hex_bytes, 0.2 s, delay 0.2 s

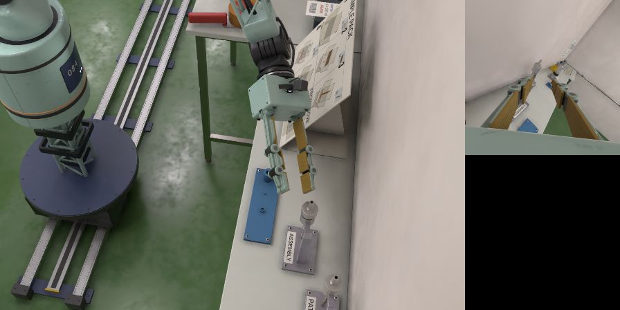R 140 946 584, 14 30 -94, -88 -41 -26, 57. Camera 1172, 0 82 57, 100 0 0

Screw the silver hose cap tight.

81F85B7967855B4771AD9
